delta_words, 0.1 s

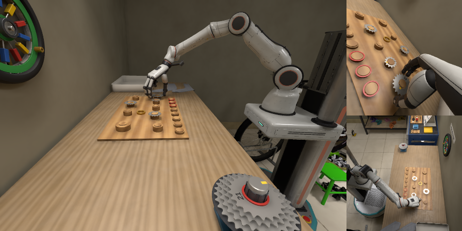R -97 279 1008, -1 100 -1, -82 -2 -58, 86, tips 22 13 177, 34 120 178, 8 120 178, -14 57 94, -30 55 85. Base. Camera 319, 1 39 92, 100 -3 0

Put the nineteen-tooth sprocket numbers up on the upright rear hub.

R right 0 close 7t500504500i500496500m501495500r500500500l500500499
